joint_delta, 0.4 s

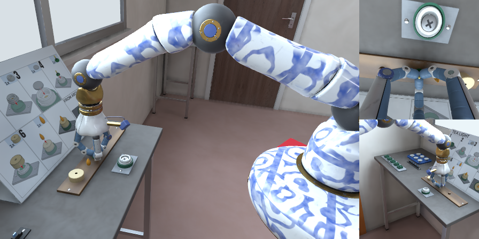R joints -13 65 5 57 -6 58 -69, 653 159 14, 0 -1 -100, 5 100 -1, 2, tips 0 -9 133, 8 5 133, -8 4 133. Torso joints 518. Camera 172 584 487, 40 -78 -48, -87 -49 8

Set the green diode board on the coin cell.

R500496500503500501500498t500505496i493496494m508496494
